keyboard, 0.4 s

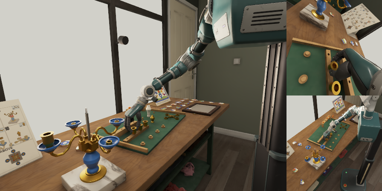R -66 340 810, 0 100 1, -88 0 -48, 21, tips 15 30 124, 24 65 125, 6 65 125, -10 40 59, -21 40 53. Base. Camera 399, -1 19 98, 100 4 0

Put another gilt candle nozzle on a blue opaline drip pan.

> a10 r66 s10 e6 x15 ring -1 1 0 little 0 1 -2
